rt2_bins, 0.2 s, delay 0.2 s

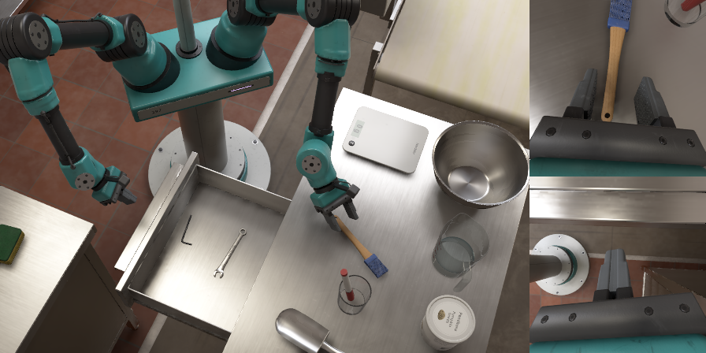R 481 -312 144, 36 53 -77, 86 -51 5, 0. L 774 218 238, 73 22 -65, 29 -96 0, 48. Camera 1382 -203 1774, -46 15 -88, 32 95 0

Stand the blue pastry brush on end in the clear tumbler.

0 135 129 119 134 127 117 255 128 128 128 128 128 128 124
